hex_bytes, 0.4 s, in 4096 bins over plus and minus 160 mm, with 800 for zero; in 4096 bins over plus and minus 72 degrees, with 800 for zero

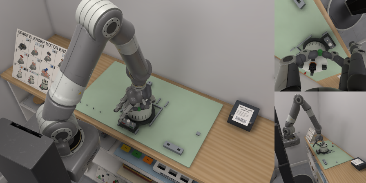R -15 1041 861, -2 100 9, -95 1 -31, 11, tips 0 -19 157, 30 99 175, 0 15 159, -30 103 173. Base. Camera 1197, -2 73 68, 100 2 0

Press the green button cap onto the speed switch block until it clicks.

855970B5C7F88017E9FFF800800800800800800800800800800800800800800800
